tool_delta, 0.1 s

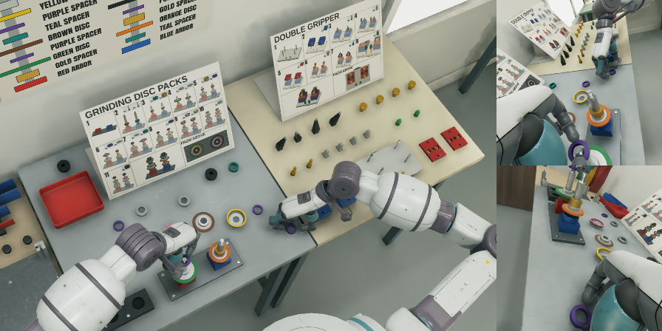R 317 1675 714, 0 98 -18, -100 0 0, 26, tips 24 26 133, 25 90 135, 9 55 93. L 2 1531 552, 11 98 -16, -49 -9 -87, 13, tips 24 -34 133, 26 -80 135, 9 -56 78. Base. Camera 1676, 10 87 48, 99 -11 0

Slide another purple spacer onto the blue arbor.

R499500502500500500501t500500500i500500500m500500500 L497499516500500500487t500495498i501506497m500501500 B500500500
